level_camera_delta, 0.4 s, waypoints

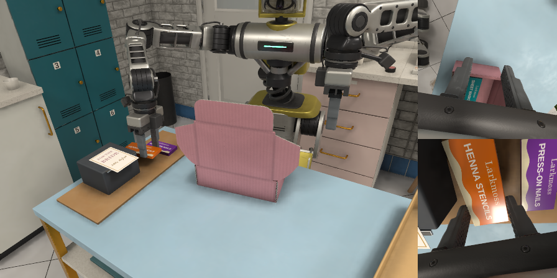R -206 478 780, -4 99 -9, 43 10 90, 50. L 255 327 616, -3 100 -8, -40 -9 -91, 41. Base. Camera 534, -3 50 86, 100 6 0

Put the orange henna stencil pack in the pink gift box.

R573440509504497498491 L500500500 B500500500
